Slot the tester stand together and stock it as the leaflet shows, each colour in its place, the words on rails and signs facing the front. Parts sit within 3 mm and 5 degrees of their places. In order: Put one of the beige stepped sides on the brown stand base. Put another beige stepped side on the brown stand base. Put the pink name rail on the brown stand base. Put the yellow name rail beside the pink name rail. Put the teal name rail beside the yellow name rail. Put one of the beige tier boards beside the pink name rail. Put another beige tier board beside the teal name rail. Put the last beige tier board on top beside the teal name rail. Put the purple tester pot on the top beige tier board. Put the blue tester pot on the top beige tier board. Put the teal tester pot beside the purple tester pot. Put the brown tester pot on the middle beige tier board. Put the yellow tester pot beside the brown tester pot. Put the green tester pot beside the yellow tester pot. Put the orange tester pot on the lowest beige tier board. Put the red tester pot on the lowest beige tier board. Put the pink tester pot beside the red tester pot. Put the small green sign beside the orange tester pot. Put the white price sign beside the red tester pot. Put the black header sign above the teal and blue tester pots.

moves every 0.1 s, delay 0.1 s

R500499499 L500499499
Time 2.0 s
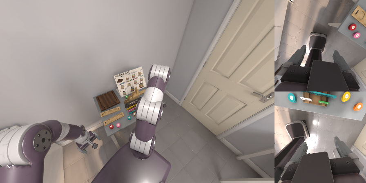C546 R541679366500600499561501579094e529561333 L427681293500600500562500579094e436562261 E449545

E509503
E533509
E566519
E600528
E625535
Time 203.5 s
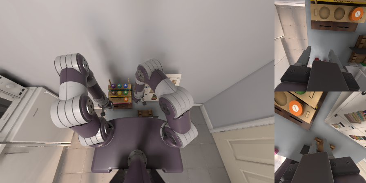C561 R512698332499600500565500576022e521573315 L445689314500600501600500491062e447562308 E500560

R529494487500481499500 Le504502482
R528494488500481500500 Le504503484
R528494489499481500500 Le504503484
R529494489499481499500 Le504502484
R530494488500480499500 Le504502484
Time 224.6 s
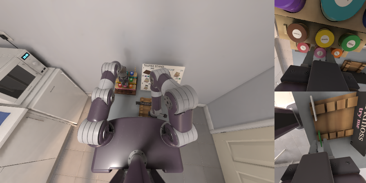C561 R540716302500600500509500600022e534592320 L473707388500600500600500491040e467600339 E500560

L500504500
L500503499
L500503499
L500503499
L500503499
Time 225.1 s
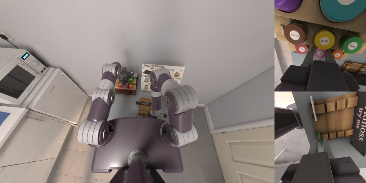C561 R540716302500600500509500600022e534592320 L473709388500600500600500491040e467603339 E500560

L500503499
hold
hold
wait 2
R500504499500501500500
R500509499
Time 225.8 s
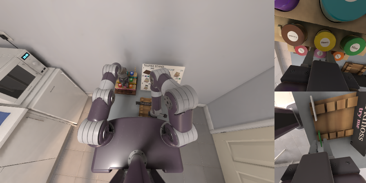C561 R540716302500600500509500600022e534592321 L473710388500600500600500491040e467604340 E500560

R500514500
R500515499
R500512499
R500508499
hold
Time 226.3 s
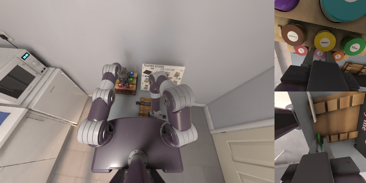C561 R540723302500600499510501600022e533600321 L473710388500600500600500491040e467604339 E500560

hold
hold
R500499499500500500478 L500499499500500500510
L500499499500500500509
hold
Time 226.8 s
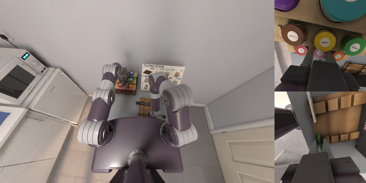C561 R540724302500600499510501600003e533600322 L473710388500600500600500491049e467604340 E500560

hold
L500496498
L500490498
R500498499 L499485498500502500500
R500494499 L497483495500505500500
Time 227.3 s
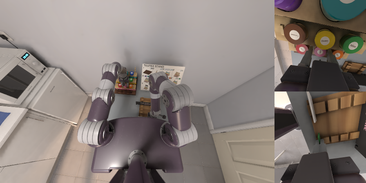C561 R540723302500600499510501600003e533600322 L473706388500600500599500489049e467600339 E500560

R499490501 L495486491500510500500
R496488504 L492491487500515500500
R492487509 L490495485500517500500
R487486515 L489497484500518500500
R482484521 L489498483500519500500
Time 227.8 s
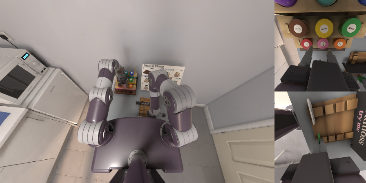C561 R537718306500600500510500600003e531592321 L469703382500600500594500465049e464592338 E500560

R479482525 L489499483500519500500
R476481529 L489499483500519500473
R475480531 L489499483500519500500
R474479532501499500500 L490499484500518500500
R474479532e490481500 L489500483499518500500e495497499
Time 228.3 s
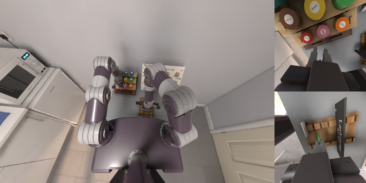C561 R523707323500600500509500600003e525581318 L462703373500600501574500433022e461586337 E500560

R473480532e494490501 L489499484500519500500e493494499
R474482532e492489503 L489499483500519500500e492493498
R474486533e491495504 L490499483500519500500e493494498
R474493531 L490499483500518500500
R474500532500499501500 L490499483500519500500
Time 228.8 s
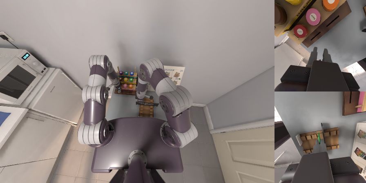C561 R510701338501600500509500600003e520577319 L457704366501600501550500413022e457584336 E500560

R474506532 L489499483500519500500
R474511533 L489500483499518501500
R473515533 L490499484500518501500
R473516533 L490499484500519500500
R474517532501498501500 L490499483500519500500
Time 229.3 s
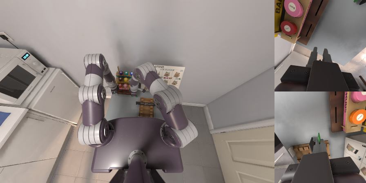C561 R496707356500600499508501600003e515590324 L451704357501600501518500402022e453581334 E500560

R476516530 L490500483500519500500
R478515528 L491501485500518500500
R481514524 L493503488500514500500
R485513519 L496505492500508500500
R490511512 L499505495
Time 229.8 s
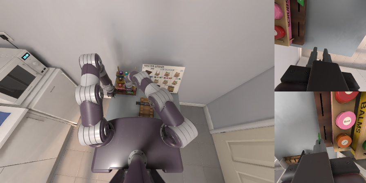C561 R484716370500600499506501600003e512609327 L447706351501600500490501400022e449581333 E500560

R496509506501501500500
R499506501 L501500499
R501503499
hold
hold
hold
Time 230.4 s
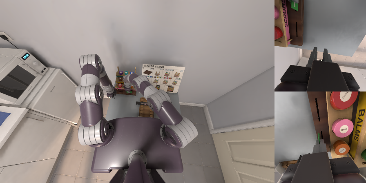C561 R484718371500600500507500600003e511614327 L447707351501600500490500400022e448582333 E500560

hold
R502499498
hold
hold
R501498499
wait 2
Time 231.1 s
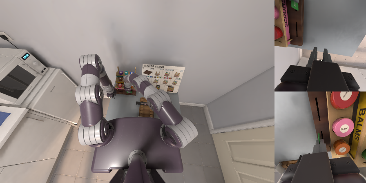C561 R484718371500600500507500600003e511614327 L447707351501600500491500400022e448582333 E500560

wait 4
R501500501
R501502503
R501502505500501501500
R501502505501502501500
R501501502501502500500
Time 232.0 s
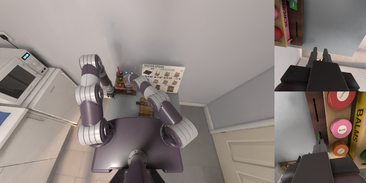C561 R484719373500600500509500600003e512617327 L447707351501600500491500400022e448582333 E500560

R501501500
R500500499
R501501499
R501502499
R501503499
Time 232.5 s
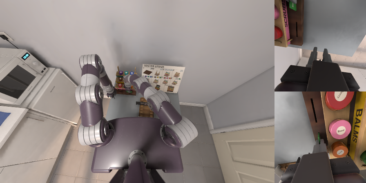C561 R484721373500600501509499600003e512618327 L447707351501600500491500400022e448582333 E500560

R501502499
hold
R501499499
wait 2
R501502499
R501506499
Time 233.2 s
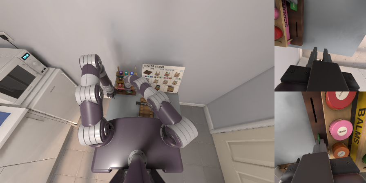C561 R484721373500600501509499600003e512620327 L447707351501600500491500400022e448582333 E500560

R501506499
R501503499500500500510
R501500498
R501499496
R501493497
